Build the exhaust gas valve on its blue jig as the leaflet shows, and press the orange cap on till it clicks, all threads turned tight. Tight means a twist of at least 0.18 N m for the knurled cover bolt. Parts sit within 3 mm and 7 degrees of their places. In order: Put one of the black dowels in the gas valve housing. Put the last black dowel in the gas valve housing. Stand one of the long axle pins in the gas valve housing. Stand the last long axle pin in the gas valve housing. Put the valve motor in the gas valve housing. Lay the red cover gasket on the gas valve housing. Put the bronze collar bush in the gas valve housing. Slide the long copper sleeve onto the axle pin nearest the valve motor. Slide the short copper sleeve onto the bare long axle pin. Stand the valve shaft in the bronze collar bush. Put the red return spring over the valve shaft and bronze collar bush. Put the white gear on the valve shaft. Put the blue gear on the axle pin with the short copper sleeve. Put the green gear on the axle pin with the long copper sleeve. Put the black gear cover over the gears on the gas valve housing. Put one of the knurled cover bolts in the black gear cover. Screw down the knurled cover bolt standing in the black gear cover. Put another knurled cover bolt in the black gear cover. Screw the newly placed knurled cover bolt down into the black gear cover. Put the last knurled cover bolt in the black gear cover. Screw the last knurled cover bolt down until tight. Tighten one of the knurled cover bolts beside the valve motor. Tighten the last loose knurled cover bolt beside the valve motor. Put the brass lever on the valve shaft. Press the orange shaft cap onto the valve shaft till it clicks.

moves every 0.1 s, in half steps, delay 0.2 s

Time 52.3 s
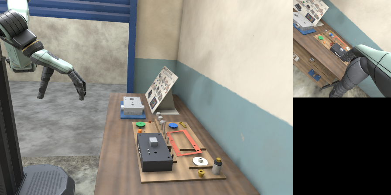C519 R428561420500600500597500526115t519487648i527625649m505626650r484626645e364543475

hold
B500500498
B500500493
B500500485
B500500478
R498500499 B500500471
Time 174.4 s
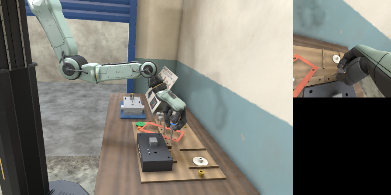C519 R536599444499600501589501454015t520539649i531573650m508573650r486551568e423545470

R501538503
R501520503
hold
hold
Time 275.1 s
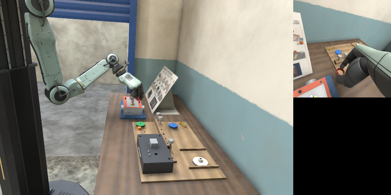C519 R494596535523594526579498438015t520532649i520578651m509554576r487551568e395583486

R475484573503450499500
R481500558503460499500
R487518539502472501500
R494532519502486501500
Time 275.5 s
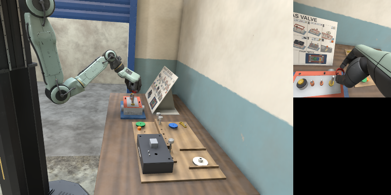C519 R488592552511594533596498473015t520532649i520578651m509554576r487551568e395583487

R497542505
R499544502t501508498i501491497r500501499
R500542500t501507499i501492498
R500544500t501504499i501495498m500499502r500499501
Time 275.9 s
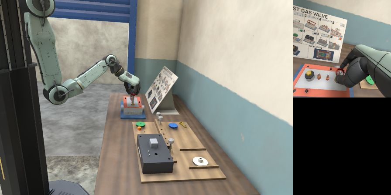C519 R486600556507594534598499482015t520532649i520578651m509554576r487551568e393583485

R500542500m500499503r500498503
R498538499t500505499i500496499m500499504r500498504
R498528499
R500512500r500500502
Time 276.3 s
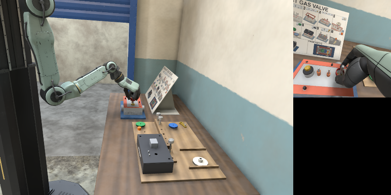C519 R486609556507594535598499482015t521531649i521578650m509553579r487550569e391583483

Rm499500501
Rr500500501
hold
R501504498
R502510497
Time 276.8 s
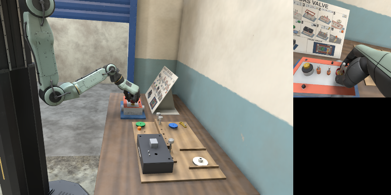C519 R486611556507593535598499482015t520532649i520578650m508553581r487550572e390583482

R502514497
R501514498
R500510500
hold
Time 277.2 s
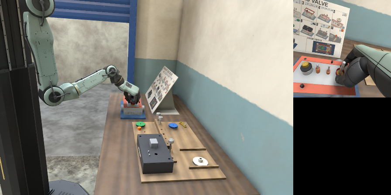C519 R487614555507593535598499482015t520532649i520578650m508553581r487550572e389583482

hold
R500500500
hold
Rt500502500i500497500
Rt501500500i500499500
Rt500499500i500501500
hold
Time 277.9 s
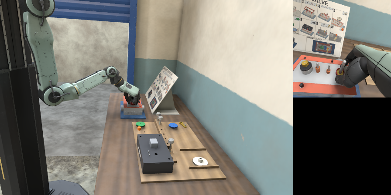C519 R487615556507593535598499482015t520531649i520579650m508553581r487550572e389583482

Rt500499500i500501500
Rt500499500i500501500
Rt500495500i499505500
Rt499496500i499506500m500499504r500499504
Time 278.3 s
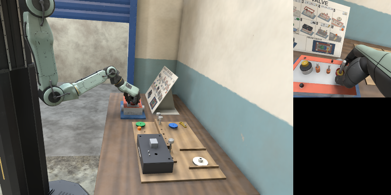C519 R487615556507593535598499482017t521530649i520580651m508553581r487550572e389583482

R500486500t499498500m500499506r500499505
R500458500i500502499m500500506r500499505
R500432500m500500503r500500503
R500418500m500501503r500500502
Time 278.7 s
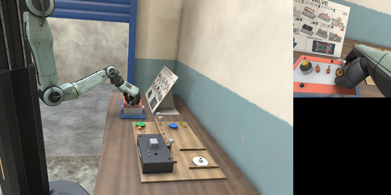C519 R487613556508593535598499482024t520526649i520586651m508552585r487549576e389583482

R505426491
R515444477r500500501
R533468450497500501500
R551486421495500502500
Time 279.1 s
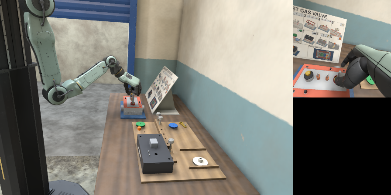C519 R487598555508593535598498482024t520526649i520586650m508552589r487549579e393583485

R563500403496498500500
R566508397496498500500
R567514396496500500500
R567516396494502499500
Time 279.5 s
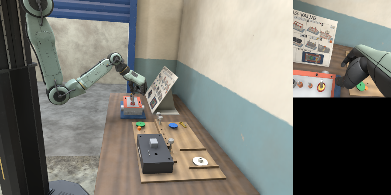C519 R497594539507594533599499483024t520526649i520586650m508553589r487549580e396583484

R567516396494502499500
R566516397494500499500
R567514396494500499500
R567516396
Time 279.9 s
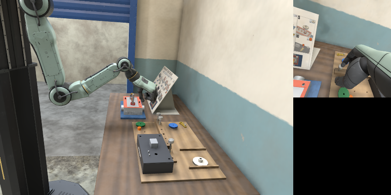C519 R511597516506595530599499483024t520526649i520586650m508553589r487549580e402582482

R567516396494500499500
R566514397
R567514396494502499500
R567516396494502499500
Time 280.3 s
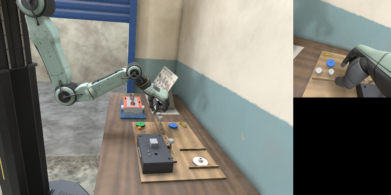C519 R526600493506596527599498484024t520526649i520586650m508553589r487549580e413580478

R566516397494500499500
R568514398494500499500
R568516398494500499500
R567518396494500499500
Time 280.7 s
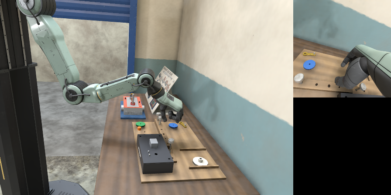C519 R541604469506597524599498485024t520526649i520586650m508553589r487549580e426575471

R563520403495502497500
R558520413495502497500
R553524422
R543528435494500499500
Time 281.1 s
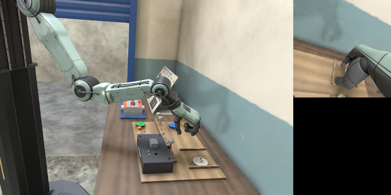C519 R555608447505598521599498485024t520526649i520586650m508553589r487549580e440565460

R535532449
R533534457
R524536470
R515538481497502498500
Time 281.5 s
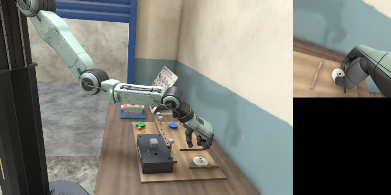C519 R565614431505598518599497485024t520526649i520586650m508553589r487549580e451555452

R507528495
R503510502
R501502503
hold
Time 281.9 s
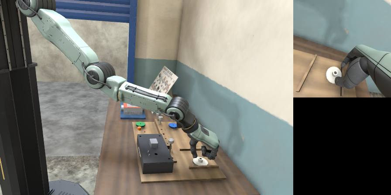C519 R568621426506598517599497485024t520526649i520586650m508553589r487549580e457547448

hold
hold
hold
R501500503
hold
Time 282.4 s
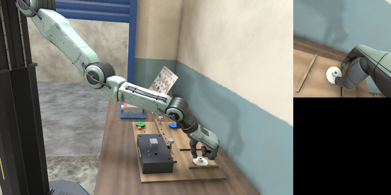C519 R568622426506598517599496485024t520526649i520586650m508553589r487549580e457547448

hold
hold
R499512511t500503500i500498500
R498522520t500504500i500496500
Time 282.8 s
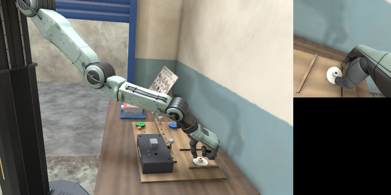C519 R568622426506598517599496485024t520526649i520586650m508553589r487549580e457547448

R500524516t500503500
R502516505t500502500i500499500
R500510500t500506499i500495499m500500498r500500498
Rt499500500i500501500m500500501r500499500
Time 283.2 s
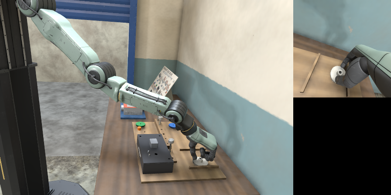C519 R568626429506598517599496485019t520530649i520583650m508553589r487549580e457547449

Rt500503499i500497500m500499500r500500499
Rt500497501i500501501m500500501r500500501
Rt500500501
Rt500503500i500498500
Rt500505500i500494500
Rt500505500
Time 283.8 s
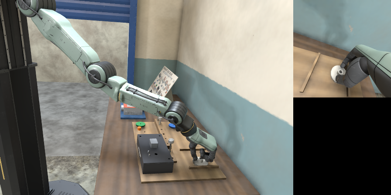C519 R568626429506598517599496485016t520532649i520583650m508552589r487548579e458547449

Rt499504500i500495500
Rt500505500i501494500
Rt500505500i501494500
Rt500500499i501494500
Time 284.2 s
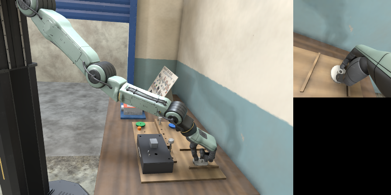C519 R568626429506598517599496485008t520537649i521577650m508552589r487548580e458547449

Rt500504499i500496499
Rt500508497i501493497m500500497r500500498
Rt501514496i502490496m500500496r500500496
hold
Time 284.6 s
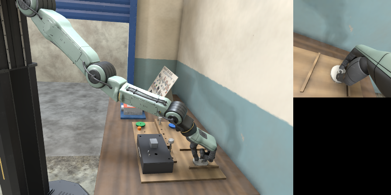C519 R568627429506598517599496485005t520538649i521572651m508552589r487548580e458547449

R500498500t501511497m500500496r500500496
R499482502i501489497m500500496r500500497
R497466505m500500496r500500497
R489462519500498500500t502511497m500500496r500501497
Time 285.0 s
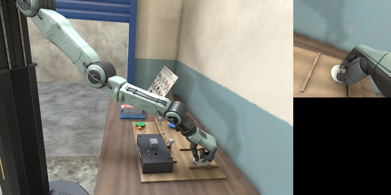C519 R568627429506598517599496485003t519540648i522573650m508553585r487548575e458547449

R478466536500496500500
R471466543500496500500m500500497r500501497
R464468556502494501500m500500497r500501497
R455472569502492501500
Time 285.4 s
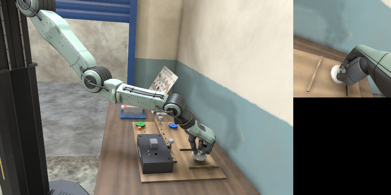C519 R566619433506598516599496486004t519540648i521572650m508553580r487549571e452554453

R449476579502492501500m500501498r500501498
R443476590502492501500
R438476598502490501500
R435476601501490503500
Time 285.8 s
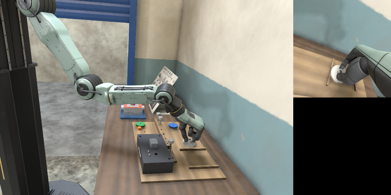C519 R556613447506598517599496490004t519540648i521572650m508553577r487551568e441565461

R435476601501490503500
R436474599502490501500
R436474599502490501500
R435476601501490503500
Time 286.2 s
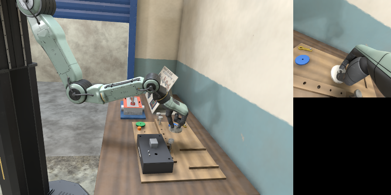C519 R542607469505598517600496497004t519540648i521572650m508554576r487551567e427574470

R436476602501490503500
R436476602502490501500
R435474601502490501500
R435474601502490501500
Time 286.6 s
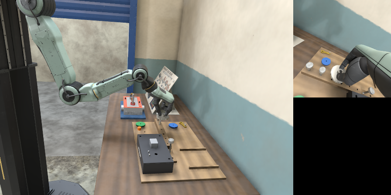C519 R528601491504599517600496504004t519540648i521572650m508554576r487551567e416578477

R437476600501490503500
R437476600501490503500
R436474602502490501500
R435476601502490501500
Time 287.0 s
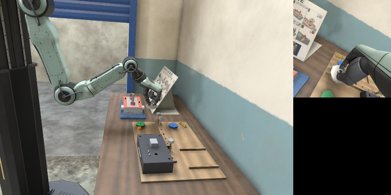C519 R514596513503599517599496510004t519540648i521572650m508554576r487551567e408581482

R435476601502490501500
R436476602502490501500
R439482597501490503500
R445494586501490503500
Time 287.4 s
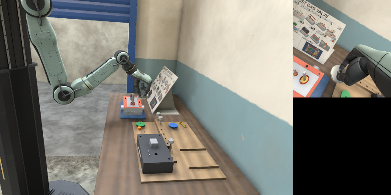C519 R500590535502599517598495517004t519540648i521572650m508554576r487551567e403581486

R458506568502492501500
R474520543
R488524518502498501500
R495516504
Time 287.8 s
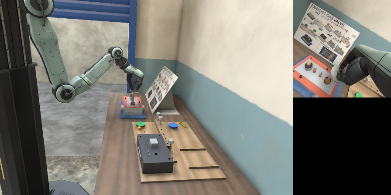C519 R488589553500599517597496523004t519540648i521572650m508554576r487551567e401581490

hold
hold
R500506500
R501510503
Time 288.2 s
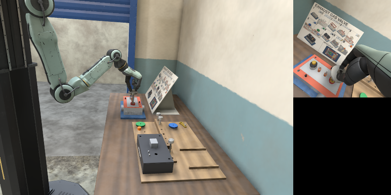C519 R486592556500598517597496524004t519540648i521572650m508554576r487551567e400582489

R501512503t503511497r500501500
R500510500
R500506500
hold
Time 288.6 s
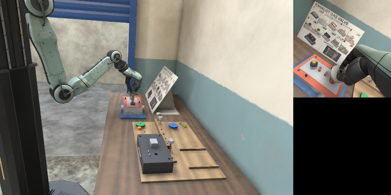C519 R486594556500598518597496524004t520540648i521572650m508554576r487551567e399582489

hold
R500514500
R500530500
R498538499
